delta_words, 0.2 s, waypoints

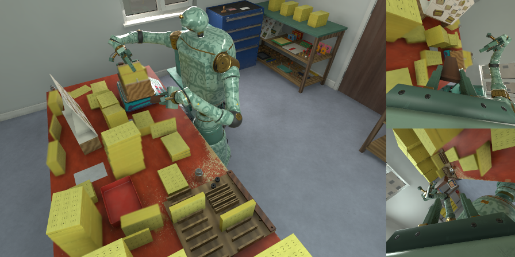R -399 691 1306, 54 51 -67, 0 80 61, 46. L -200 745 1048, -67 45 59, 9 -74 67, 39. Base. Camera 1156, -3 68 73, 100 4 0

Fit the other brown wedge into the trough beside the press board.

R right 22 up 15 near 27 tipnear 6 cw 1 tipright 6 L left 9 up 5 away 11 tipaway 1 cw 2 tipleft 8 close 10 B500500500
